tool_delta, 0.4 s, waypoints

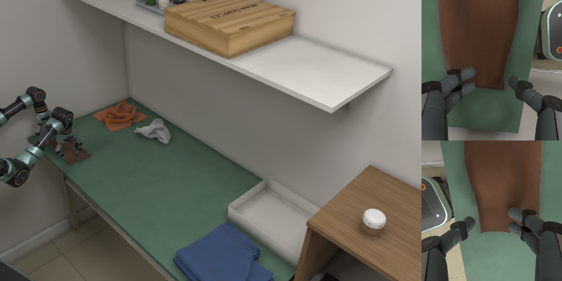R -628 1197 1543, -7 98 16, 73 -6 68, 47, tips 0 -33 145, 12 31 147, -12 32 147. L -758 1197 1673, 13 99 -5, -69 5 -72, 47, tips 0 33 145, 12 -31 147, -12 -32 146. Base. Camera 1243, 2 58 81, 100 -4 0

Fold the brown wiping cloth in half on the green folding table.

R499499503500500500501t500500500i500500500m500500500 L500500503500500500501t500500500i500500500m500500500 B500500500
